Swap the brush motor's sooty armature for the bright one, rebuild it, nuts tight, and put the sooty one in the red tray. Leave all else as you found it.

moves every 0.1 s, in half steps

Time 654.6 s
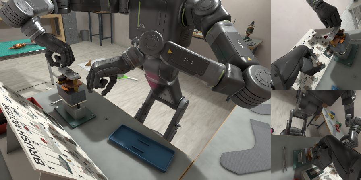C531 R433569400500600500599500516002t518532606i519554608m507543574r490540566l478539559e412517468 L473571363470595494594531517015t515474624i515432625m507456574r490460566l479461560e584551347

Rt501505498i501497497m500500497r500500497l501500497
Rt501505498i501496497
Rt500506498i501493497m500500497r500500497
Ri501492496m500500497r500500497l500500498
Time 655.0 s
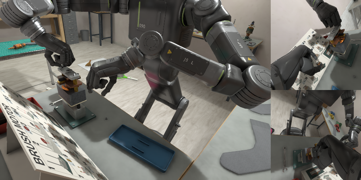C531 R433569400500600500599500516000t518534606i519555608m507543570r490540563l479539557e412517468 L473571363470595494594531517015t515474624i515432625m507456574r490460566l479461560e584551347

Rt500506497m500500497l500500498
Rt501507497i502491495m500500497r500500497l500501498
Rm500500497r500500497l501501498
R500500502500522500500
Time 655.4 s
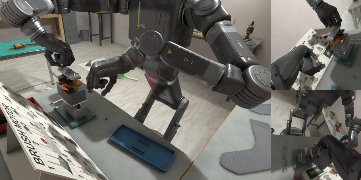C531 R433569400500600500599500515000t518534606i520554608m507543567r490540559l479540554e412517468 L473571363470595494594531517015t515474624i515432625m507456574r490460566l479461560e584551347

R498500502500562500500m500500497r500501497l500501498
R496500503500596500500e475498587
R496500503498612500500
R497500505498614500500t500507496m500501498r500501499l500501499e483482598
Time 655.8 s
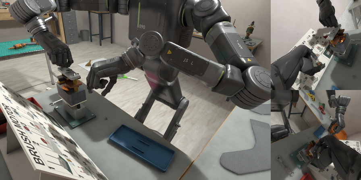C531 R432569399499600500589501455000t518534606i520554608m507544564r490541557l478541552e408517481 L473571363470595494594531517015t515474624i515432625m507456574r490460566l479461560e583552347

R497500505498612498500
R497500505498604498500e495460572
R499500506498594498500m500501500r499501499l500500499
R499500506500584498500e503452532
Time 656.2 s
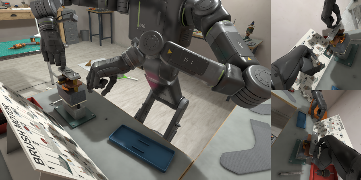C531 R432569399499600500542500409000t518534606i520555609m507545563r490542556l478542551e407510495 L473571363470595494594531517015t515474624i515432625m507456574r490460566l479461560e584551347

R501500506500580498500
R501500506500576500500
R501500508500576500500e503476495
R503500508500582500500e501484484
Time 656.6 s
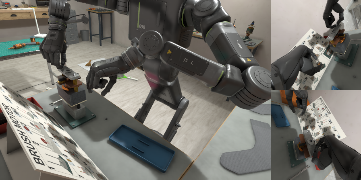C531 R431569400500600501491501400000t518535606i520555609m507545563r490542556l478542551e408503497 L473570363470595494594531517015t515474624i515432625m507456574r490460566l479461560e583551347

R503500508500590500500e501492467
R503500508500598500500e503498445
R503500508498606500500e506496426
R505500505498610500500e512496409
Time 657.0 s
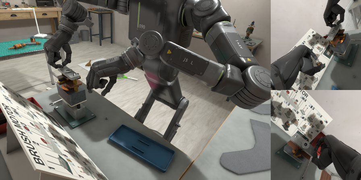C531 R431569401501600501439501421000t518535606i520555609m507545563r490542556l478542551e408502488 L473571363470595494594531517015t515474624i515432625m507456574r490460566l479461560e583551347

R505500505500614500500
R505500505500616500500
R507500505502616500500e532502396
R507500503502612500500e543474400
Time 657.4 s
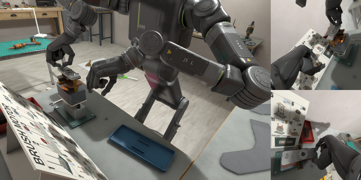C531 R431569401501600500400501494000t518535606i520555609m507545563r490542556l478542551e413503469 L473571363470595494594531517015t515474624i515432625m507456574r490460566l479461560e583552347

R507500503502614500500e556444404
R507500503502614502500e558444416
R507500503500614502500e557452428
R506498501500602500500e542478447
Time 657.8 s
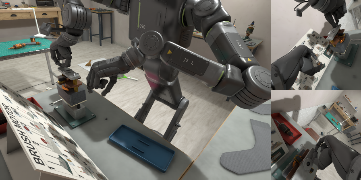C531 R432569402500600500423500564000t518535606i520555609m507545563r490542556l478542551e423493453 L473571363470595494594531517015t515474624i515432625m507456574r490460566l479461560e583551347

R504498501500564500500
hold
hold
hold
R502496500t501505497
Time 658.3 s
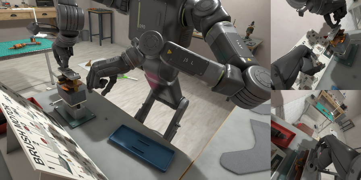C531 R432569402500600500436500577000t518535606i520555609m507545563r490542556l478542551e426492449 L473571363470595494594531517015t515474624i515432625m507456574r490460566l479461560e583551347

R502494500t500502499i500496498
Rt500499500i500501500
R502494502500494500500
R500496502500458500500t500497500i500502500
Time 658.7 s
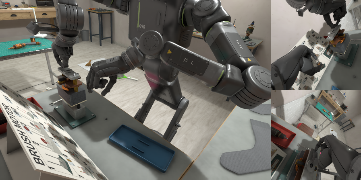C531 R432569401500600500436500577001t518534606i520555609m507545563r490542556l478542551e426492449 L473571363470595494594531517015t515474624i515432625m507456574r490460566l479461560e583551347

R498496502500420500500t500497500i500502499
R496496503498394500500t500496500i500504499e483468545
R496496503498388500500i499507499m500499505r500500503l500498504
R496498503500388500500t500500501i499505500m500499506r500499504l500499503
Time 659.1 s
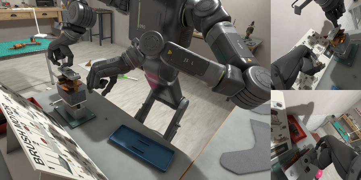C531 R432568401500600500403500524008t518530606i519560608m507545564r490542557l478542551e422487457 L473571363470595494594531517015t515474624i515432625m507456574r490460566l479461560e583551347

R496498503500388500500t500501500i499503500m499500506r500498507l501498506e468486578
R498498500500388500500i499500500m499500506r500499504l501500503
R498498500500388500500m500499505r500500504l500500503e467498596
R500498500500388500500m500499504r500500502l500500502
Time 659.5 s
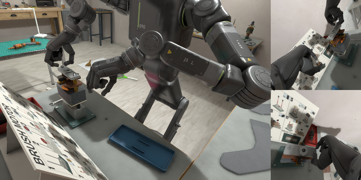C531 R431568401500600501413501450007t518531606i518563608m506544572r490541563l478540557e416485474 L473571363470595494594531517015t515474624i515432625m507456574r490460566l479461560e583551347

R500498500498390500500r500500502e475508597
R500498500498398500500r500500502
R500498500500404500500l501500501e497490557
R500498498500416498500r500499501e505480534
